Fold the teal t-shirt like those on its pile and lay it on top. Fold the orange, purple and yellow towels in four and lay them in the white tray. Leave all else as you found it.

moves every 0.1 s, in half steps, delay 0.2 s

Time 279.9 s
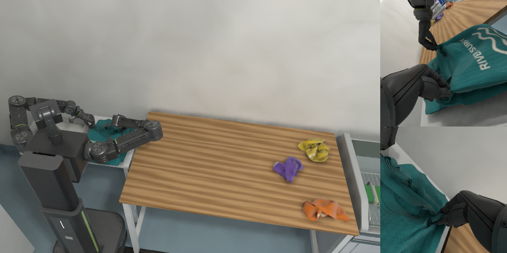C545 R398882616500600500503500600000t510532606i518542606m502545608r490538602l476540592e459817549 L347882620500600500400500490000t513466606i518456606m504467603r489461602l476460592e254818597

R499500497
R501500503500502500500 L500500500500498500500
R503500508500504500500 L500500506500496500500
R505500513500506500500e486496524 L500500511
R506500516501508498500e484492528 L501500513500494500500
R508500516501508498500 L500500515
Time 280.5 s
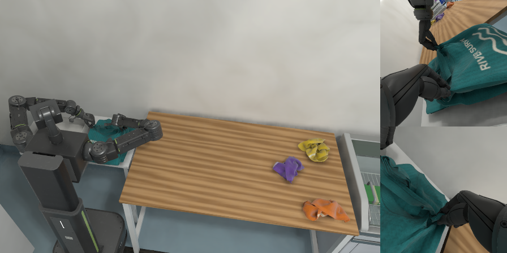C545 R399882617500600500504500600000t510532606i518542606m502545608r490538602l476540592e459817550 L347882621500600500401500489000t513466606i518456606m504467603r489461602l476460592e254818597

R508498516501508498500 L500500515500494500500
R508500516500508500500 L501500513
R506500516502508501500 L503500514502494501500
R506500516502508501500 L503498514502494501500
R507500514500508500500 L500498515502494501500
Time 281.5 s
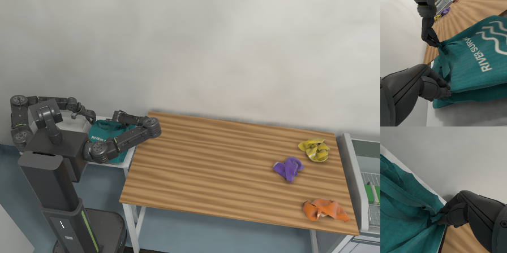C545 R402881625500600500516500599000t510532606i518542606m502545608r490538602l476540592e457815553 L348881629500600500402500482000t513466606i518456606m504467603r489461602l476460592e256818598

R506506516501508498500 L501506513502492501500
R508506516501506498500 L501506513502492501500
R506508516500506500500 L500508515500492500500
R508508518500506500500 L500508515500494500500
R506508518500508500500e483510525 L502508516500492500500e528512512
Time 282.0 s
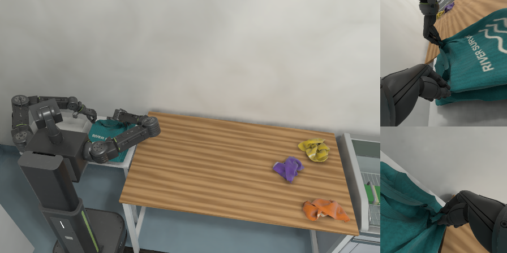C545 R404882629500600500521500598000t510532606i518542606m502545608r490538602l476540592e455816556 L348882633500600500403500477000t513466606i518456606m504467603r489461602l476460592e257818599

R506506516500508500500e476504531 L503506514
R506508516500508500500 L501506513502492501500
R506506516501508498500 L501506513502492501500
R506506516 L501506513502492501500
R506508516500506500500 L500506515500492500500
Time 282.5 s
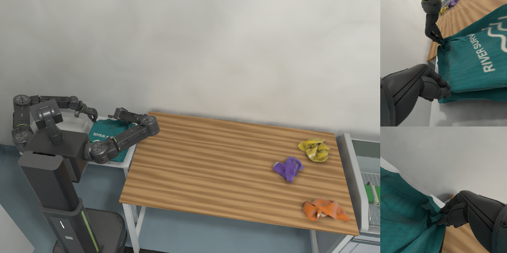C545 R405884633500600500526500597000t510532606i518542606m502545608r490538602l476540592e454816558 L349884637500600500404500473000t513466606i518456606m504467603r489461602l476460592e259818600

R506508516500506500500 L500506515
R504506510 L501504509500496500500
hold
hold
hold
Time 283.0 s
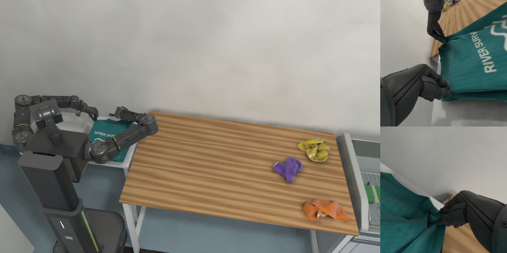C545 R407885637500600500529500596000t510532606i518542606m502545608r490538602l476540592e452817560 L349885641500600500405500469000t513466606i518456606m504467603r489461602l476460592e261819600

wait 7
R501506498 L499506497
R503510499 L498510499
R504514502 L499512502
R504516502 L499512502
R504516502 L499512502
R504516502 L499514502
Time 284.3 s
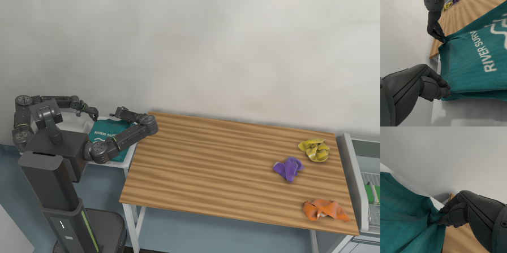C545 R407886638500600500530500596000t510532606i518542606m502545608r490538602l476540592e452817560 L349886642500600500405500469000t513466606i518456606m504467603r489461602l476460592e261820601

R504516502 L499514502
R504516502 L499514502
R504518502 L499512502
R502516501 L499512502
R503512499
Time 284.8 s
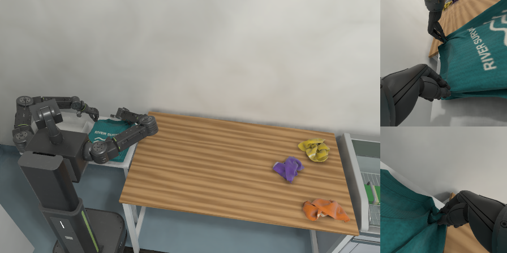C545 R408889639500600500530500596000t510532606i518542606m502545608r490538602l476540592e452819561 L349888643500600500405500469000t513466606i518456606m504467603r489461602l476460592e262822601

L499506497
hold
hold
hold
hold
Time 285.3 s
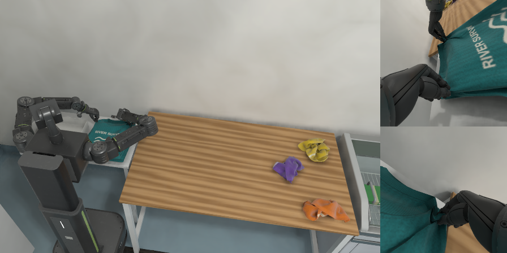C545 R409891639500600500530500596000t510532606i518542606m502545608r490538602l476540592e451820561 L349890644500600500405500469000t513466606i518456606m504467603r489461602l476460592e263823601

Rt507535483i497483491m502488493r499503501l499502501 Lt504469484i497517492m500501499r500498500l500498500
Rt504514494i499502500m501502497r499512502l497511502 Lt501489494i499502498m499487503r500491501l498489502
Rt503488499i500518501m500517499r498524501l498522502 Lt500513499i500482501m499471503r499475501l498479501
Rt503480499i499521500m500519499r500524500l501526499 Lt499524501i499477500m499468502r500477500l501474500
Rt502472499i499520499m500517498 Lt500525502i500483500m500476501
Rt500481499i499514499m500511499r502508499 Lt499518500i499488499m500489500r501492499
Rt500492499i500506499m500505499r501505499l501504499 Lt500509499r501494499l501496499
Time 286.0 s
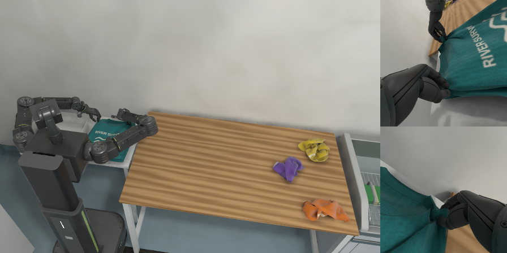C545 R409891639500600500530500596017t513527605i518555606m503558607r488558604l474559594e451820561 L349890644500600500405500469015t513471604i519444607m503444606r489442603l475442593e263823601

Rt499499500l501502500 Ll500498499
Rt500502500 Lr500497500
hold
hold
hold
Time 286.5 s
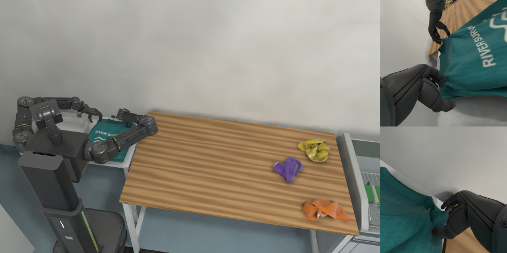C545 R409891639500600500530500596045t513510604i518567605m503568605r489568602l477570592e451820561 L349890644500600500405500469044t513489604i518432606m503433606r490432602l477431592e263823601

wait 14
R499490497 L498490495
R499478497 L498480495
R500470496 L498472495
R500466496 L498470495
R500466496e488482512 L498468495e515498506
R501466498 L497470497e517496505
R501466498 L497470497
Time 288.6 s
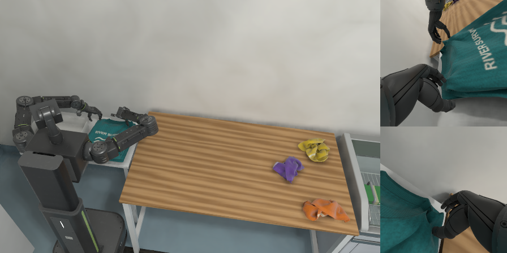C545 R409887639500600500530500596044t513511604i518567605m503568605r489568602l477570592e452818560 L349886644500600500405500468044t513489604i518432606m503433606r490432602l477430592e262821601

R500464496500498500500 L498468495500498500500
R496460479500488500500 L496462483500490500500
R491454459500476500500 L494452474500482500500
R486450444500466500500 L490446466502476501500
R485450437500462500500 L490442461502474501500
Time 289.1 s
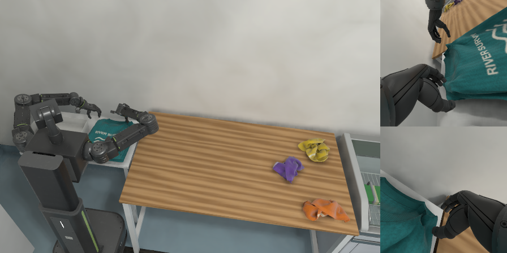C545 R409879639500600500528500596044t513511604i518567605m503568605r489568602l477570592e453814559 L348880644500600500406500467044t513489604i518432606m503433606r490432602l477430592e261817600

R484450435500460500500 L490444461500474500500e499460493
R485450437500460500500 L490444461500474500500e499464493
R483450437498458499500 L489444463500474500500e501462492
R483450437498458499500 L490444461500472500500e501466492
R483450437498460499500 L490444461500472500500
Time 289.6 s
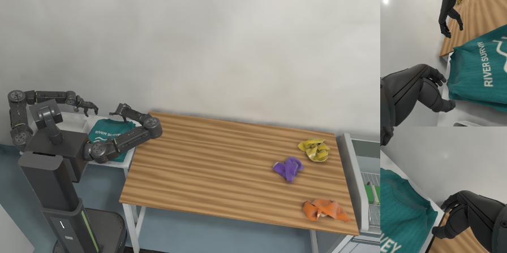C545 R406869628500600501503499600044t513511604i518567605m503568605r489568602l477570592e459811548 L347868637500600500413501451044t513489604i518432606m503433606r490432602l477430592e256807597

R484452439500462500500 L491446464500474500500
R488466456500472500500 L492462473500482500500
R494482474
hold
hold
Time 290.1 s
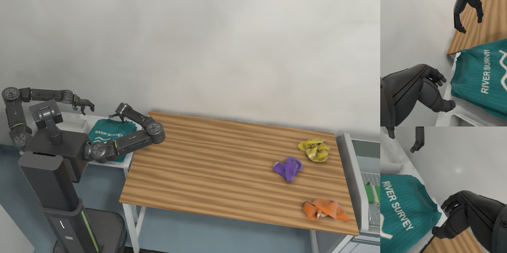C545 R403859616500600501476499597044t513511604i518567605m503568605r489568602l477570592e464809537 L345857631501600501423501436044t513489604i518432606m503433606r489432602l477430592e254799594

hold
hold
hold
hold
L500502494
hold
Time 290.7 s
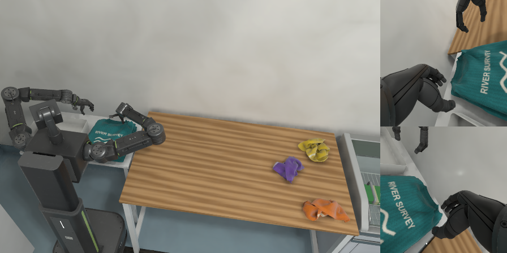C545 R403858615500600501473499596044t513511604i518567605m503568605r489568602l477570592e464809536 L345856630500600501424501435044t513489604i518432606m503433606r490432602l477430592e253799593

hold
L498500495
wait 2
R497496497e489490526 L500498496
R497486497e490478524 L500486496e515494511
R497468497e490464524 L500470496e515478511
R500452496e491454522 L498452495e515466511
R500438496e491444522 L498440495e513456510
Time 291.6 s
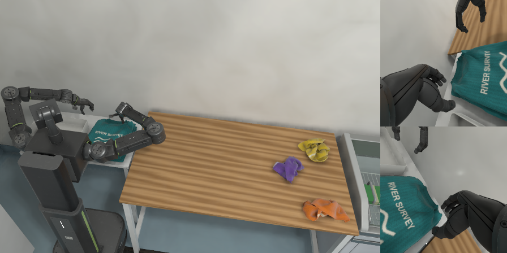C545 R403857615500600501473499596044t513511604i518567605m503568605r489568602l477570592e464808537 L345855630500600501424501435044t513489604i518432606m503433606r490432602l477430592e254798593

R500436496e491442522 L498438495e515452511
R497442497e490442524 L500442496e515454511
R497448497e492446525 L500448496e515458511
R497452497e492448525 L499452497e516460513
R499448497e492444525 L499448497e514456512
